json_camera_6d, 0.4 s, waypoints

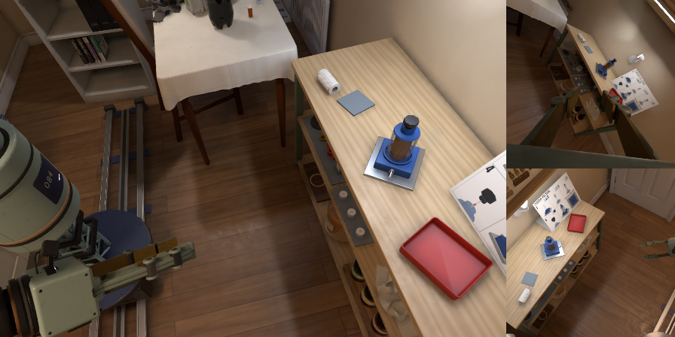R -157 164 649, 74 -17 65, 65 -5 -76, 60. Camera 887, -11 -58 -81
{"arm": {"position": [-0.157, 0.164, 0.649], "rotation": [-0.160, -0.984, -0.078, 0.653, -0.046, -0.756], "gripper": 0.060}}

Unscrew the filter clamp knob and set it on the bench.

{"arm": {"position": [-0.086, 0.117, 0.679], "rotation": [-0.347, -0.915, 0.207, 0.747, -0.403, -0.529], "gripper": 0.060}}
